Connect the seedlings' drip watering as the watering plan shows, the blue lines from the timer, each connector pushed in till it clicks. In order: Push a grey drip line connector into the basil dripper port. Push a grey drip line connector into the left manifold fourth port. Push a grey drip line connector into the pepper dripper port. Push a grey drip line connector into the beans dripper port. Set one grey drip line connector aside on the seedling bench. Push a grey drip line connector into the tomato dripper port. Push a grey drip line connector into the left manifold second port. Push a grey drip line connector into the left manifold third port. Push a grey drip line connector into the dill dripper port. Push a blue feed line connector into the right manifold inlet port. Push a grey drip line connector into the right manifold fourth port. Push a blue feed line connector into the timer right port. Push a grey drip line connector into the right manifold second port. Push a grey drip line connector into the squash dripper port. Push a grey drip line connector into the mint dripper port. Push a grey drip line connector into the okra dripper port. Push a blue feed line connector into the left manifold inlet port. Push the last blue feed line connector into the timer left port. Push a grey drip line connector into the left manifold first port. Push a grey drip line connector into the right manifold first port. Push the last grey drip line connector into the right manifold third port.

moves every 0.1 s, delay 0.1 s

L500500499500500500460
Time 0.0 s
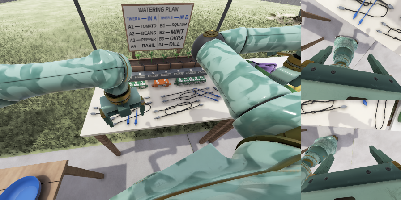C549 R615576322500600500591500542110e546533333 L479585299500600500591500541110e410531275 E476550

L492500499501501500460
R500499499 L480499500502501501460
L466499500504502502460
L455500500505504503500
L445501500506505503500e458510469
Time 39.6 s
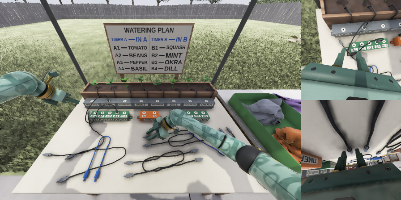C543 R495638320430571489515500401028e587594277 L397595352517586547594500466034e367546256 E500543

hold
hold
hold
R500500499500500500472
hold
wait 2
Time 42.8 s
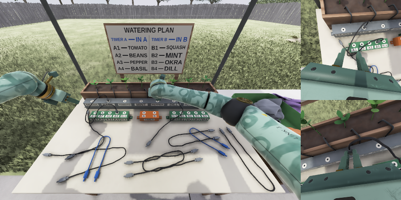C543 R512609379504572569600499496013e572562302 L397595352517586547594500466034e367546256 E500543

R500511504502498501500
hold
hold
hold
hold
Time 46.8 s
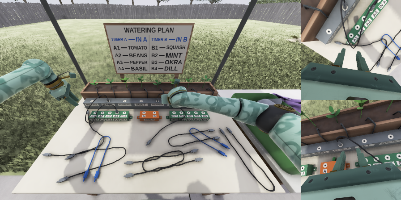C543 R529605363495572569600500507034e598560294 L395602355519598507538500407034e380548278 E500543

R559486486494494499500 L494508506498527512500
R561487487494494499500 L494509506499528513500
R561488488494494499500 L494509506500527513500
R562489489495494499500 L494509507502527513500
R562491490495493499500 L494510508503527512500
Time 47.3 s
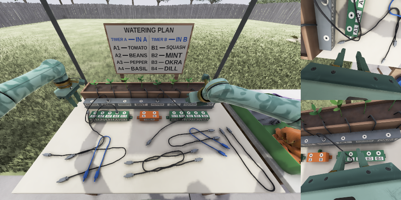C543 R560598356489579560598500518034e622552276 L392606358498600500489499401034e388550285 E500543

R561493491494494499500 L495511509504527512500
R559494493494494499500 L495512509506527512500
R557495494495494498500 L495512510508527512500
R549497495496495498500 L495514510509527511500e489506488
R540500496496496498500 L496515510510526511500
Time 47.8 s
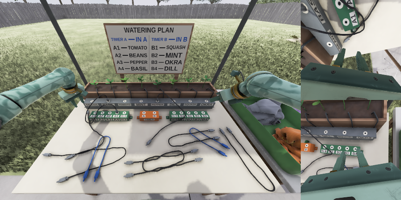C543 R591594352484584551596500530034e633546259 L390612363479597514443500418034e387554284 E500543

R530502498497497499500 L497517510511525510500
R521503499498498499500 L497518509511524509500
R510503500 L498519508511519507500
R504501500e500496500 L498520507511515506500
L499519505510510504500
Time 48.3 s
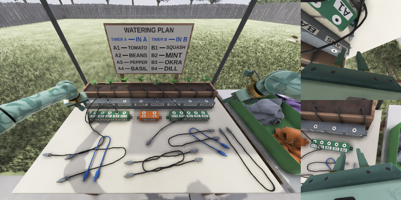C543 R605595352483587547594500534034e634545255 L388621368475588541414499449034e382559277 E500543

R500499500 L499516502508506503500
L500511500505502502500
hold
hold
hold
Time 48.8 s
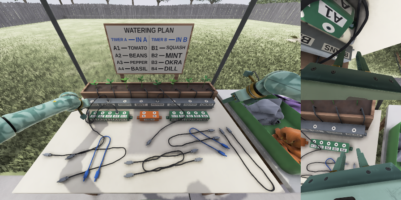C543 R605596352483587547594500534034e634545256 L388629370475581553409499458034e381563274 E500543

hold
hold
L500506499500500499494
L501512498
L501516497
L501516498
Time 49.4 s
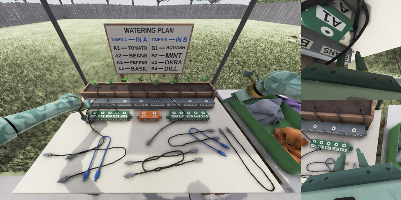C543 R605596352483587547594500534034e634545256 L388632369476581553409500458028e382564274 E500543

L500515499
L500513499
L500510499
L500506499
L500503499
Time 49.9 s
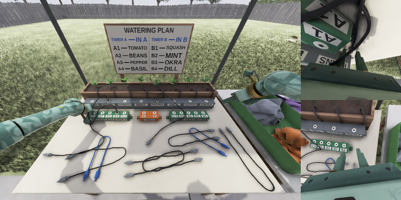C543 R605596352483587547594500534034e634545256 L388639369476581553409500458028e383567275 E500543

L500501500500499500500
L500500500
hold
hold
L500499499500500500472
hold
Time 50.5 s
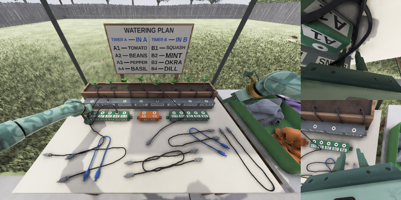C543 R605596352483587547594500534034e634545256 L388640369475581553410500457028e384567275 E500543

hold
hold
L500498499
L500489496497499499500
L500479492494497497500
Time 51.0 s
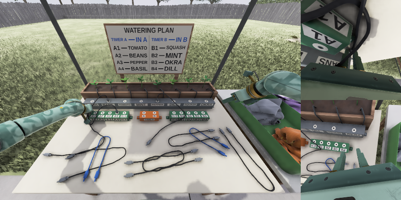C543 R605596352483587547594500534034e634545256 L388639369475581553410500457014e384567275 E500543

L500471489490492495500
L501467488487487492500
L502467489485482490500
L502471491484479488500
L503475493485477487500
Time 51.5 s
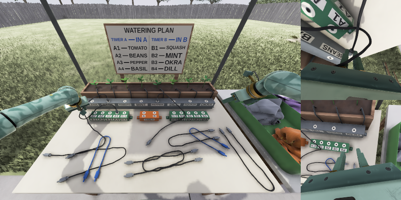C543 R605596352483587547594500534034e634545256 L388626364477591534418501442014e382560277 E500543

L504478496487477487500
L504481497488476487500
L505483498490476486500
L505485500492476485500
L505486501493477485500
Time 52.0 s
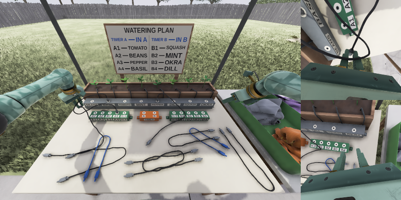C543 R605596352483587547594500534034e634545256 L390615362493600505450501414014e390554286 E500543

L505487502494476485500
L505488503496476485500
L505490505498476484500
L504491506499476484500
L504491507501476484500
